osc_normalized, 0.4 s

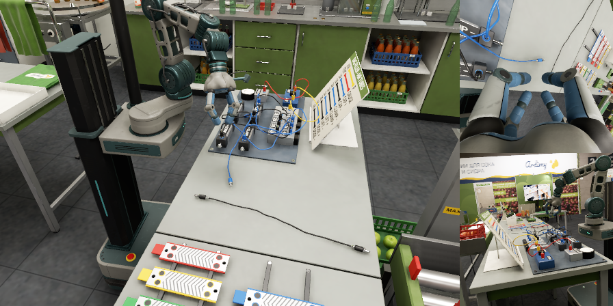R 384 -103 1031, 17 -49 -86, -47 -80 37, 35, tips 0 -27 157, 28 0 158, 0 27 157, -27 0 157. Base. Camera 572 -1043 1584, -14 80 -59, 99 17 -1

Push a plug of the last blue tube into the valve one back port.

[0.034, -0.447, -0.315, -0.272, -0.078, -0.090, 0.56, 0.000, 0.000, 0.000, 0.000, 0.000, 0.000, 0.000, 0.000, 0.000, 0.000, 0.000, 0.000, 0.000, 0.000, 0.000]
